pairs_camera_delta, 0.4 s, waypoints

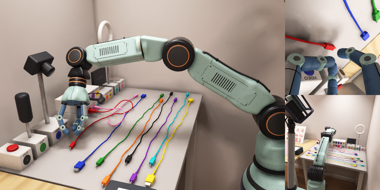R -231 120 831, -4 98 -21, -9 -21 -97, 12, tips 0 -4 132, 17 9 146, -17 10 147. Base. Camera 446, -2 -94 -35

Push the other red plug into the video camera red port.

position x=+0 y=+38 z=+7 rotation rx=+0.0 ry=+2.9 rz=+1.0 grip=+1 thumb thumb_x=+0 thumb_y=+0 thumb_z=+0 index index_x=+0 index_y=+0 index_z=+0 middle middle_x=+0 middle_y=+0 middle_z=+0
